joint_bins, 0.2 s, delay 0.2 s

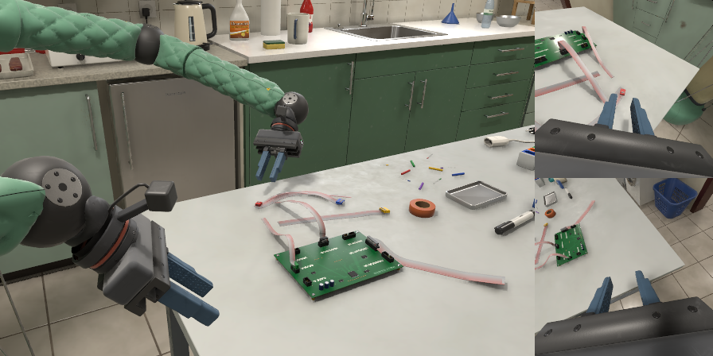R joints 96 65 -108 123 -133 46 -123, 763 -273 168, 66 24 -71, 35 -94 0, 41. L joints 65 58 -80 86 -43 72 -100, 773 310 55, -21 -82 -54, -95 31 -9, 25. Torso joints 667. Camera 882 -697 536, -10 90 -43, 99 11 1

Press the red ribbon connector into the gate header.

128 128 128 128 128 128 128 94 127 127 128 129 127 126 128 46 128
